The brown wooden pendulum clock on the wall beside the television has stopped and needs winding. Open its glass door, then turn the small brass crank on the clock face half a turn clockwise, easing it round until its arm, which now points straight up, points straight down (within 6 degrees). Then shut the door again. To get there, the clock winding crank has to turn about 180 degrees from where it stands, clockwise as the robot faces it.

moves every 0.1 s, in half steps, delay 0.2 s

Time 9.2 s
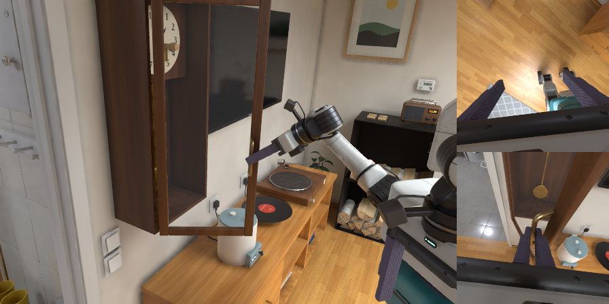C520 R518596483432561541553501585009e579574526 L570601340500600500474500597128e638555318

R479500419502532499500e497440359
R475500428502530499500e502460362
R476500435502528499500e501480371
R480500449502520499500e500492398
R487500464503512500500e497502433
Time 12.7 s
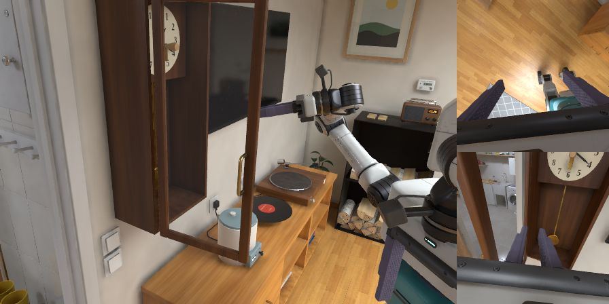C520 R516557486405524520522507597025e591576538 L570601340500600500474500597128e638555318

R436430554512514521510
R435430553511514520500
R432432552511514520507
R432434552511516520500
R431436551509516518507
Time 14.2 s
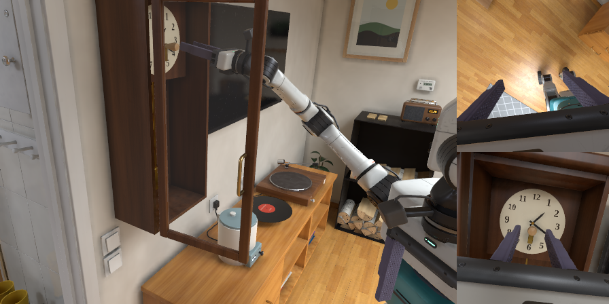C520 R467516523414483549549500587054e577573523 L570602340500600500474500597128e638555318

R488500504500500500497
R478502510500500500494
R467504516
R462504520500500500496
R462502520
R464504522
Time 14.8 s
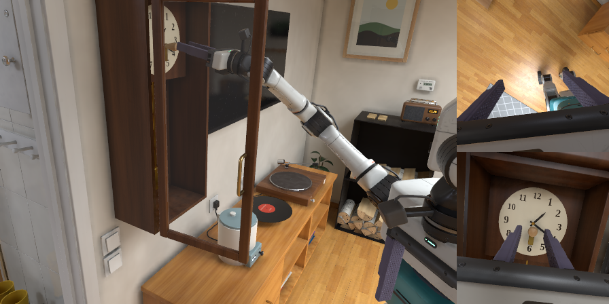C520 R463517525414483549549500587048e575573521 L570602340500600500474500597128e638555318

R468502518
R477502513
R489500506
hold
hold
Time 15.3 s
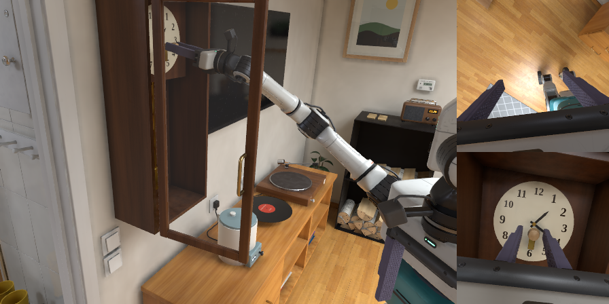C520 R454517530414483549549500587044e571573515 L570602340500600500474500597128e638555318

R500500500500500500460
R500500500500500500460
R500500500500500500460
hold
R500500500500500500470
hold
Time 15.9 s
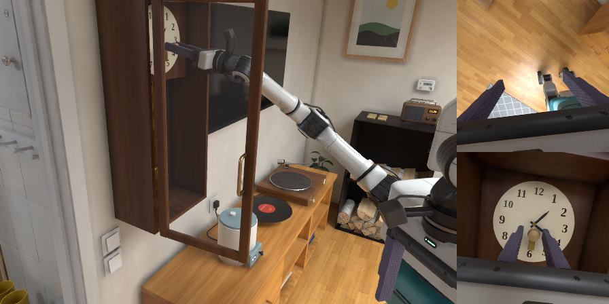C520 R454517531414483549549500587030e570573515 L570602340500600500474500597128e638555318

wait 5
R499500498494500502500
R501500502488500507500
R502502506479500512500
R506502511473500517500
R508502514468500518500
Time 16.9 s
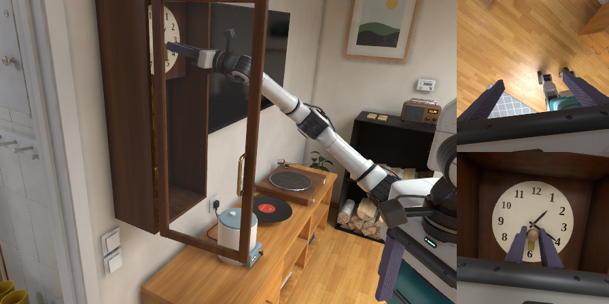C520 R454517531415482550549506587026e570573514 L570602340500600500474500597128e638555318

R509504518467500519500
R509504518465500518500
R509506518465502518500
R509508518467502519500e503496500
R509510518467502519500e507492499
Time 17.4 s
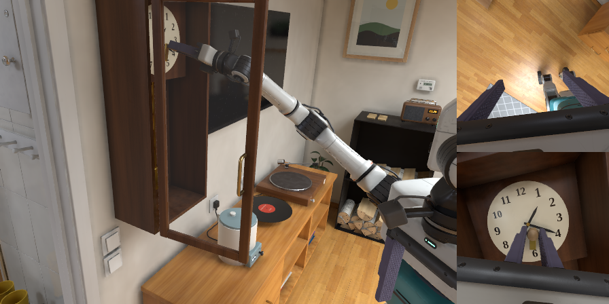C520 R455518533417484554545539581026e569574514 L570602340500600500474500597128e638555318

R508512517465502518500e506496498
R508514517467502516500
R507516515467500516500
R507516515465500518500e503496500
R506518513465502518500e504494499
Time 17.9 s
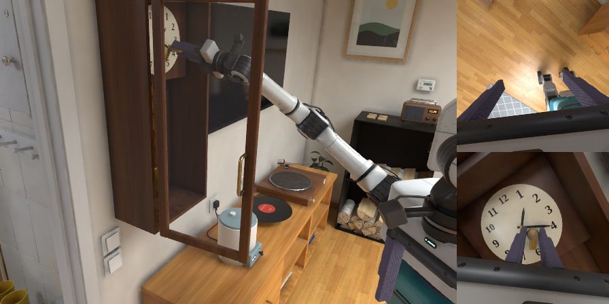C520 R457520537420487559534571562026e570573514 L570602340500600500474500597128e638555318

R507520512467502516500
R506520511466500515500
R505522509466500515500
R503522507466502515500
R503524507467502516500
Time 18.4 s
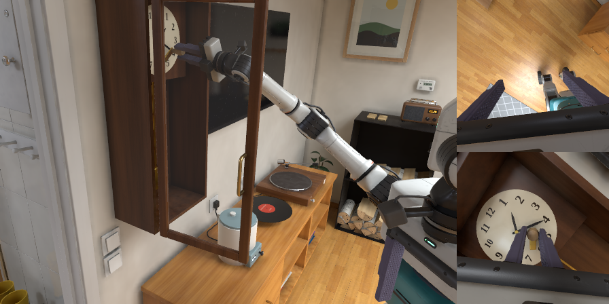C520 R458522539422491562519591537026e570573513 L570602340500600500474500597128e638555318

R502524506466500515500
R501524504466500515500e504496499
R500524503467500514500e503494497
R498526501467500514500
R499526498466500515500
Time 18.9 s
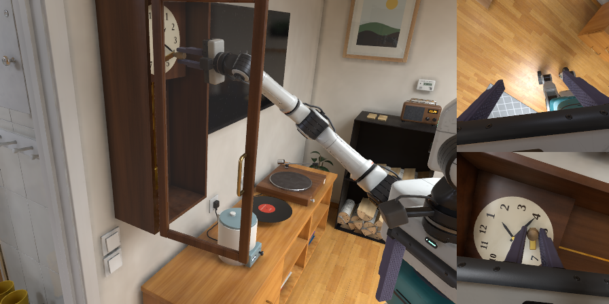C520 R459526540423497563504599510026e569573513 L570602340500600500474500597128e638555317

R497526497466500515500
R496526495467500514500
R496526495467500514500
R495526494467500514500
R494524492467498514500
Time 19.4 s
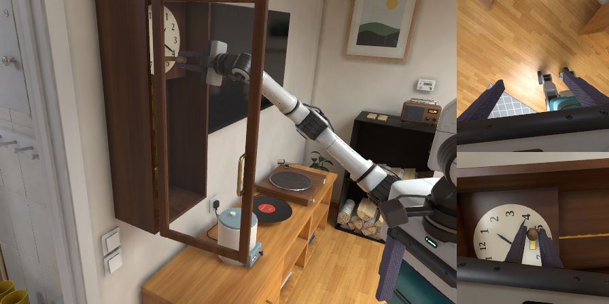C520 R459529540423502564486597480026e569573513 L570601340500600500474500597128e638555318

R492524491466498515500
R493524488466498515500
R492522486467498514500
R492522486467498514500
R490520485469498515500
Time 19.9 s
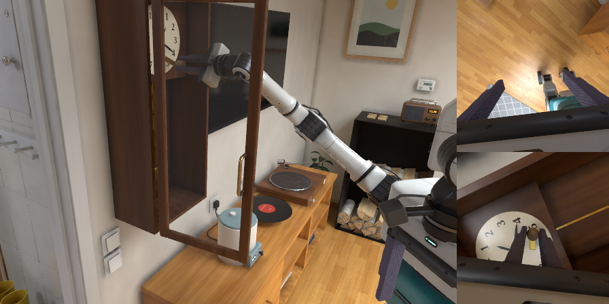C520 R459533539422508562470582452026e568574513 L570601340500600500474500597128e638555318

R489520483469498515500
R488518482467498516500
R488518482467498516500
R486516480469496515500
R488514479469496515500
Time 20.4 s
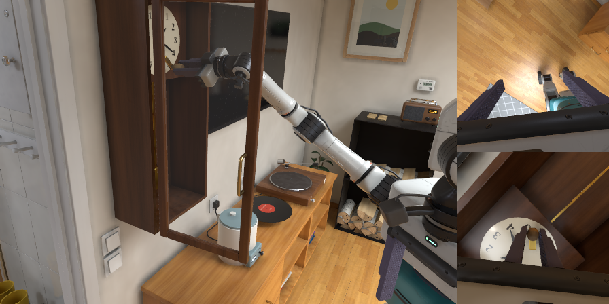C520 R458536537420513559458558430026e567575512 L570601340500600500474500597128e638555318

R487512477467496516500
R487512477467496516500
R486510476469496515500
R486508476469496515500
R486506476470496517500
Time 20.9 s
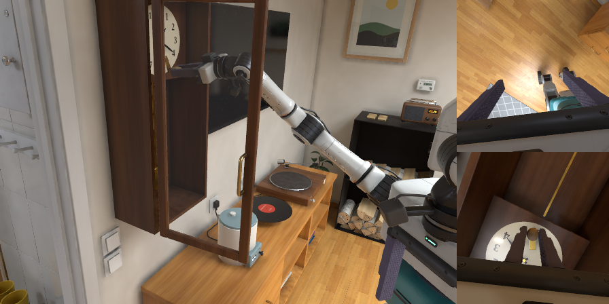C520 R456538534417516554450523416026e566577512 L570601340500600500474500597128e638555318

R486504476471496515500
R488504479479496512500
R488502482486496508500
hold
hold
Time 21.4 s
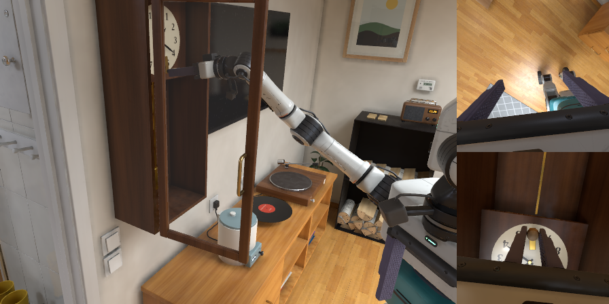C520 R455539532415517550449497414026e565578512 L570601340500600500474500597128e638555318

hold
R490502485494496502500
R489502483489496506500
R488500482488496507500
R489500483489496506500
R490500485495496504500
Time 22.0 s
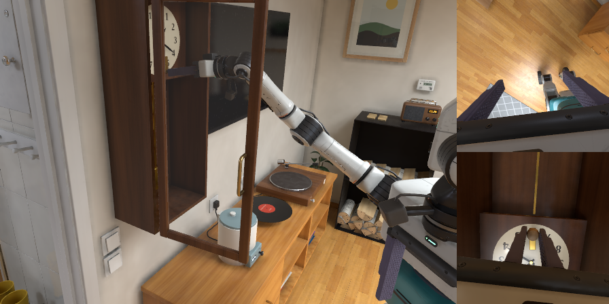C520 R454539532415517549449491414026e565578512 L570601340500600500474500597128e638555318

hold
R492500486
hold
R492500486500496500515
hold
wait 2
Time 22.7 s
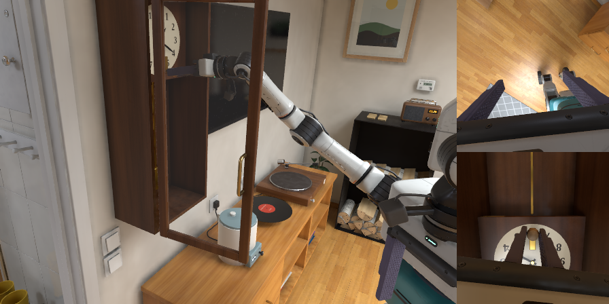C520 R454539531414518548450485415026e565578512 L570601340500600500474500597128e638555318

R502500499
R513500494506500498500
R531500488513500494500
R552500479518500491500
R567502472517498489500
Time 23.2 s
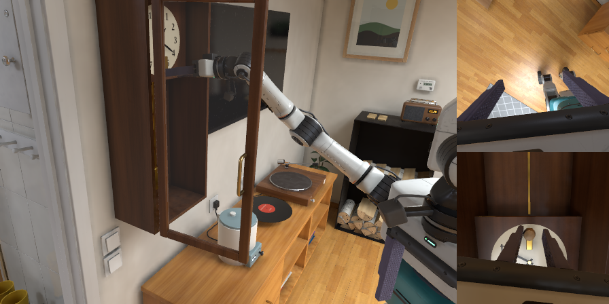C520 R454539529413517547451487414041e565578513 L570601340500600500474500597128e638555318

R577510458510494490500
R584520448501490492497
R584530442495488494500e528510541
R582538439492488493493
R579544439491486492500
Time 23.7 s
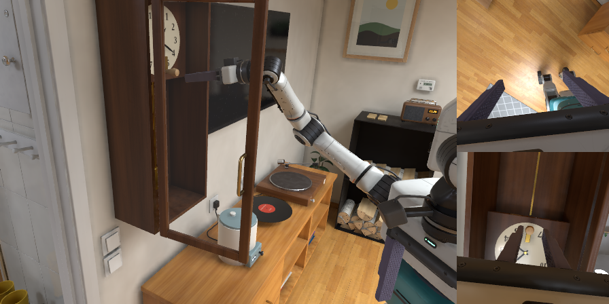C520 R473541519413518545454500411041e571582524 L570602340500600500474500597128e638555318

R578546437492486491496
R576548438492486491500
R575548437492486491496
R574550435492486491500
R574550433491488489500
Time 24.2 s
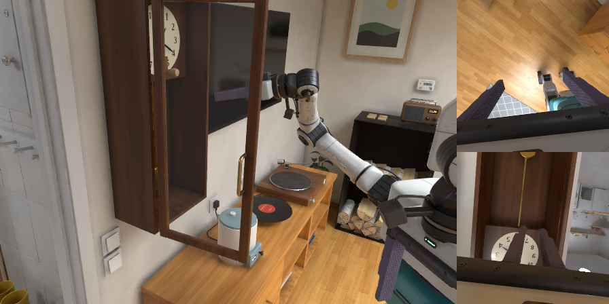C520 R495552502409526532466497406030e576586532 L570601340500600500474500597128e638555318

R573550431491488489500e510486500
R570550428491490489500e520470499
R569550429493492488500e521458494
R566550426493494488500e520450484
R561550423492498486500e519440472
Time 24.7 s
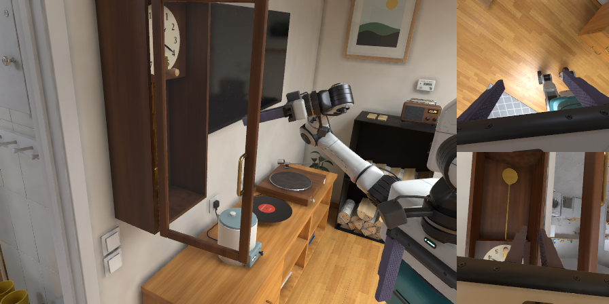C520 R515566484408534520476493403026e579584534 L570602340500600500474500597128e638555318

R553550419493502485500e518428455
R533550414495508484500e507424433
R511550412495514484500e497426410
R487546413497522484500e492430391
R470542421497528484500e490442379
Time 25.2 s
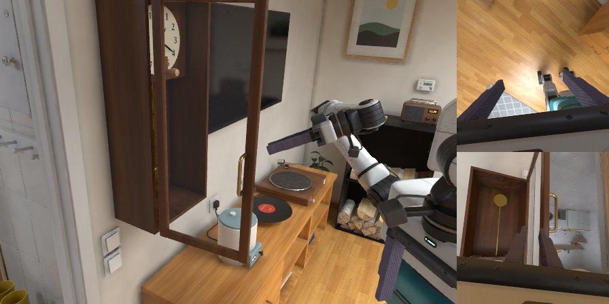C520 R530580463413546519474490404026e583566523 L570601340500600500474500597128e638555318

R459536440499532486500e494458384
R455530460501532489500e499470393
R454522481501534492500e497484407
R453518496499534493500e486500422
R456516512499534493500e483508437
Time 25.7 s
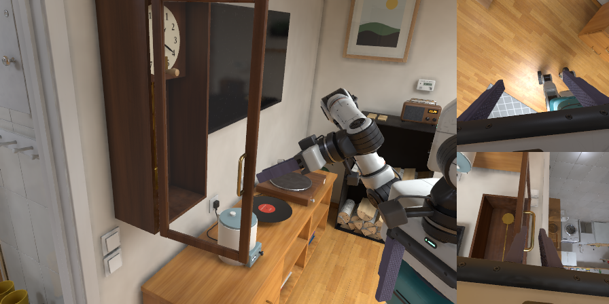C520 R522591445429557541447495415026e582552492 L570602340500600500474500597128e638555318

R460514524501534494500e487508446
R470510532502530496500e487510462
R480508536500526497500
R488508533499522498500
R493506523500516500500
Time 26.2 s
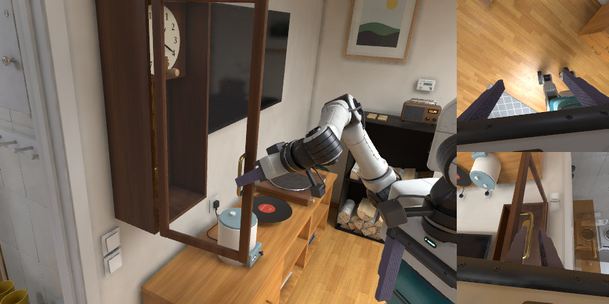C520 R511595449451561563421500439026e577554474 L570602340500600500474500597128e638555318

R496502511
hold
R501500502500500500500
R501500502500500500474
R500500500
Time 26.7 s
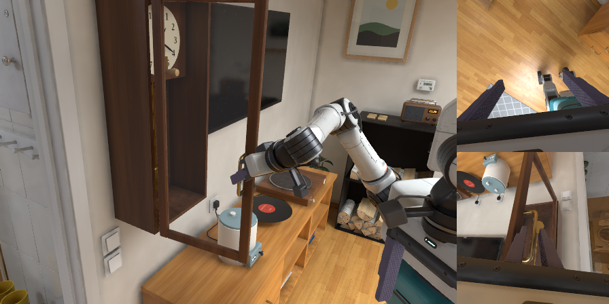C520 R509596454458561567415500447026e576555473 L570602340500600500474500597128e638555318

hold
hold
hold
hold
hold
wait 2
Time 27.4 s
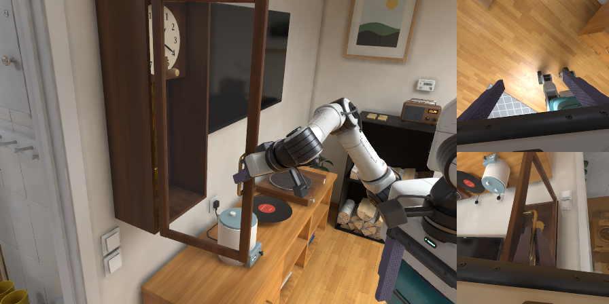C520 R509596454458561567415500447009e576555473 L570602340500600500474500597128e638555318

hold
R507500512502494499500
R515500529502486499500
R523500551502478499500
R527500565500472497500
R526500577500468497500
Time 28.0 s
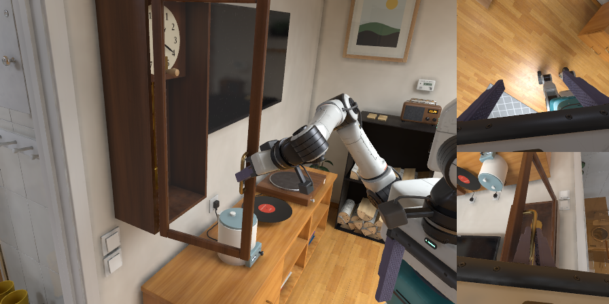C520 R511596458452561564420499440010e578554479 L570602340500600500474500597128e638555318

R522498582500466497500
R518500586500466497500
R512500588500466497500e523578643
R504500592502466499500e512610639
R498500597502468499500e515626624
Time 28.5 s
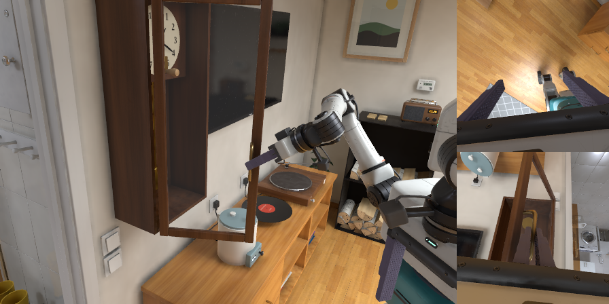C520 R518596481433561542446500416010e589562523 L570601340500600500474500597128e638555318

R491500600502472499500e518630599
R483500603502478499500e519626575
R474500601502482499500e521608552
R466500602502488499500e523584535
R457498599503492500500
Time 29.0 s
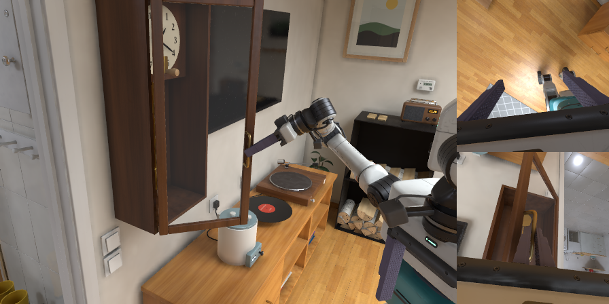C520 R517596505425561525469499405010e594590546 L570601340500600500474500597128e638555318

R451498596503494500500
R443498589
R438498583
R441498571
R446498557501502502500
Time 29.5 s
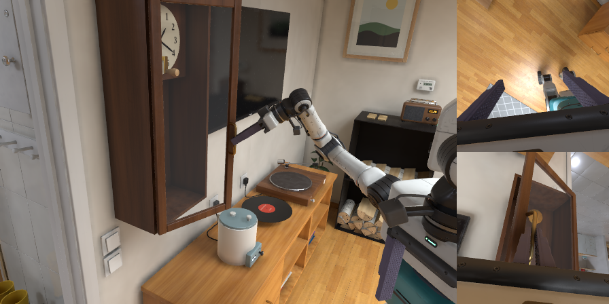C520 R505596531424562519476499403010e599606552 L570601340500600500474500597128e638555318

R454498542
R463498530
R471498521501504502500
R475498517
R480498514
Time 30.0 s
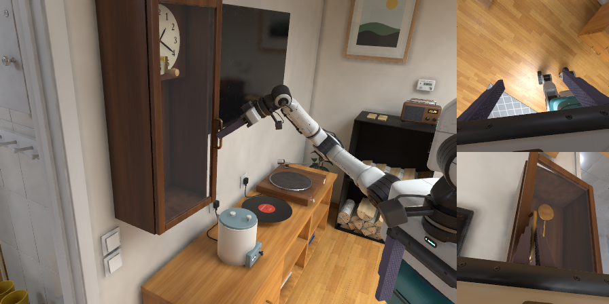C520 R493596544424561520475500403010e597605551 L570601340500600500474500597128e638555318

R482498509
R485498507
R487498506
hold
hold
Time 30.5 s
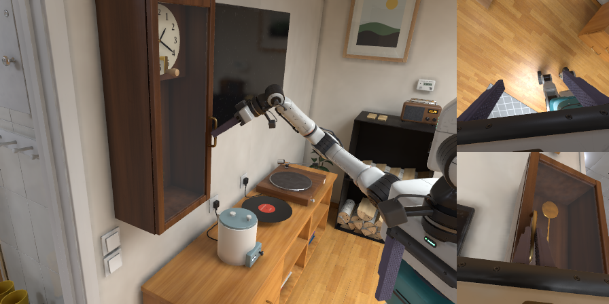C520 R488596548424561521474500404010e595603550 L570601340500600500474500597128e638555318

hold
R494498499500500500526
hold
hold
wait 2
R501502502
